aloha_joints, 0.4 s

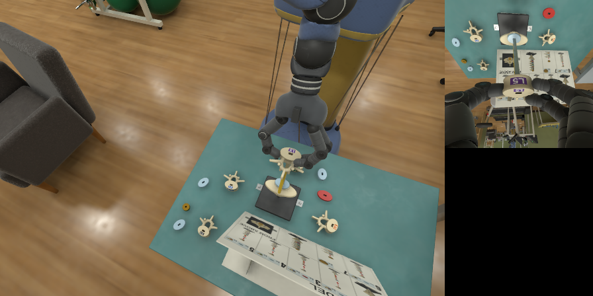R joints 114 5 -116 124 -61 -24 107, 650 148 314, 49 18 -85, -17 98 11, 40, tips 0 -35 160, 15 31 160, -15 23 158. Torso joints 753. Base. Camera 927 216 871, -34 -36 -87, -57 81 -11
[1.991, 0.096, -2.022, 2.158, -1.061, -0.418, 1.871, 0.26, 0.000, -0.035, 0.160, 0.015, 0.031, 0.160, -0.015, 0.023, 0.158, 0.753, 0.000, 0.000, 0.000]

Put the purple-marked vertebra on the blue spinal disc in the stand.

[1.976, 0.093, -2.035, 2.154, -1.052, -0.436, 1.866, 0.13, 0.000, -0.027, 0.157, 0.015, 0.026, 0.157, -0.015, 0.012, 0.152, 0.753, 0.000, 0.000, 0.000]
